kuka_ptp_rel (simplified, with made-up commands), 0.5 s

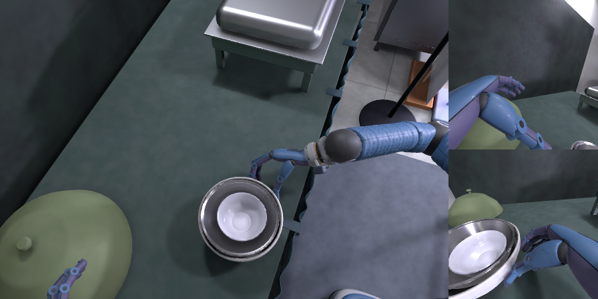R joints 34 51 -15 130 49 -68 82, 668 -240 872, 24 70 -68, 95 -33 0, 65, tips 13 0 143, 22 82 142, 6 79 142, -10 77 138. L joints 64 23 -14 99 69 -69 42, 840 124 1108, 7 -86 -50, -94 11 -31, 116, tips 15 27 139, 23 -111 142, 6 -111 142, -11 -111 137. Torso joints 218. Camera 611 72 1702, 23 -41 -88, -92 -38 -6

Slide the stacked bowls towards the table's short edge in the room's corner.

R: PTP_REL {A1 6.61, A2 -7.87, A3 -7.13, A4 -1.86, A5 -6.77, A6 -4.95, A7 2.33}
R: GRIP(49.9)
R: SET_thumb({thumb_x -0.6, thumb_y -2.5, thumb_z -0.6})
R: SET_index({index_x 0.7, index_y 2.0, index_z 0.3})
L: PTP_REL {A1 0.00, A2 0.05, A3 0.03, A4 0.06, A5 0.05, A6 -0.04, A7 0.01}
